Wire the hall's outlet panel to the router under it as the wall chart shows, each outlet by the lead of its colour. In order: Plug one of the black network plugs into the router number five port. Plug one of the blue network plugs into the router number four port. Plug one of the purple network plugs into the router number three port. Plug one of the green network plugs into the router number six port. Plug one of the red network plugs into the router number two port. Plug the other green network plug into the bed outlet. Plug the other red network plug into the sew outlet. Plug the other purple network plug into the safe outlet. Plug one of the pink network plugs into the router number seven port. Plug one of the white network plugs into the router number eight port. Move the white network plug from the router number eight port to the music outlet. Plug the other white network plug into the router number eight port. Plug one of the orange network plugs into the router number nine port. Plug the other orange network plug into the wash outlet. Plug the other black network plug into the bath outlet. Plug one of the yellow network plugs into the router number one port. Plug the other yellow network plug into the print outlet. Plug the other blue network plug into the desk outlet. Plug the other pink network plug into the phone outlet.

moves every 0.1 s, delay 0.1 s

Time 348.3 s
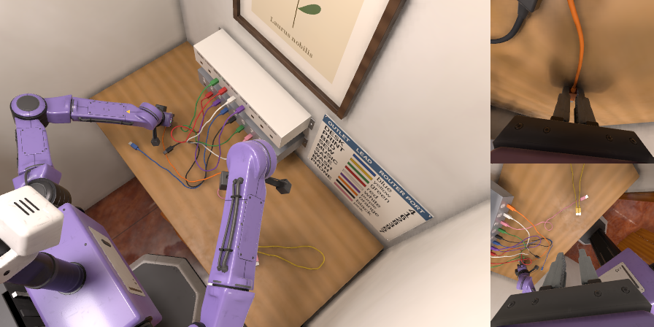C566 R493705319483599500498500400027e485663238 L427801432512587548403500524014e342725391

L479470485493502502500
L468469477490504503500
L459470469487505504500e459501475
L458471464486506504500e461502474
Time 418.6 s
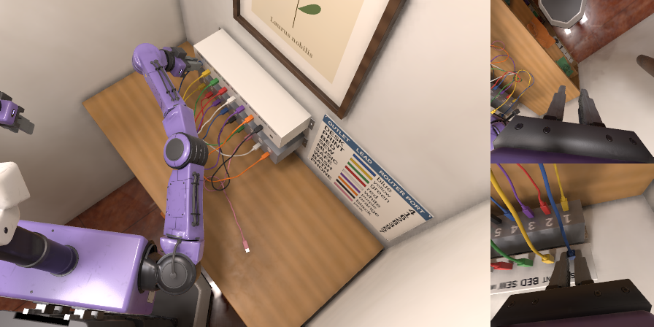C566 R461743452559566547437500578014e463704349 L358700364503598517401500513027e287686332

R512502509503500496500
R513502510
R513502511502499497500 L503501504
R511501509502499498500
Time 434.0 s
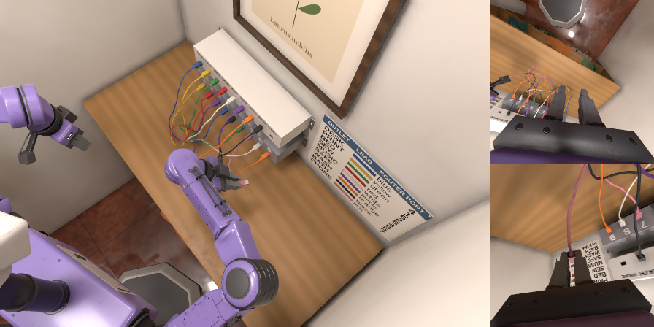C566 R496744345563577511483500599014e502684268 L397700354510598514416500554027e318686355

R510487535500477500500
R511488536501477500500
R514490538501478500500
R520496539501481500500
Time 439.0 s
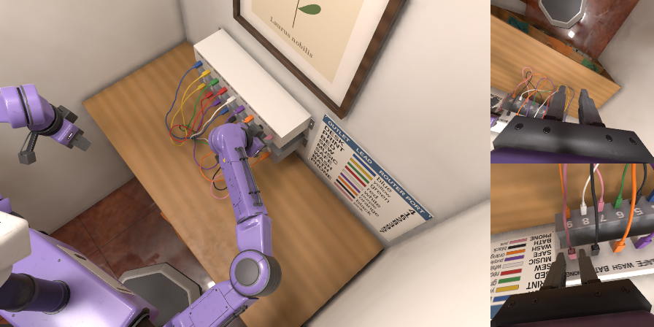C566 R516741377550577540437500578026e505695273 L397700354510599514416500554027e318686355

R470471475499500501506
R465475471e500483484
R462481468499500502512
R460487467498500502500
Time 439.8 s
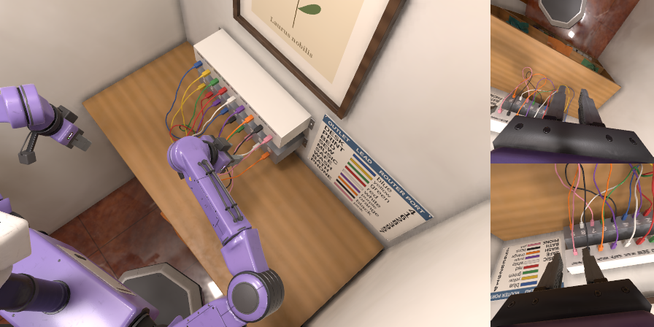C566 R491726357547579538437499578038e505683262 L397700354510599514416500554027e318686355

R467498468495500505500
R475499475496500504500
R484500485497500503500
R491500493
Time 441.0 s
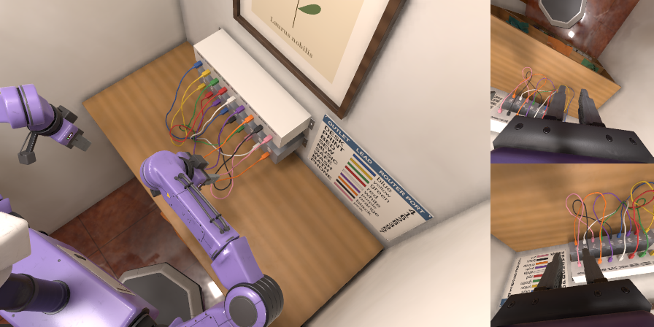C566 R477725344541585533437500578038e504679258 L397700354510598514416500554027e318686355

hold
hold
hold
hold
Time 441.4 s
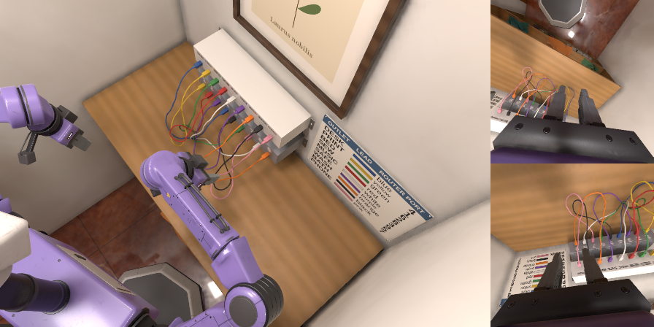C566 R477725344541585533437500578038e504679258 L397700354510598514416500554027e318686355

done
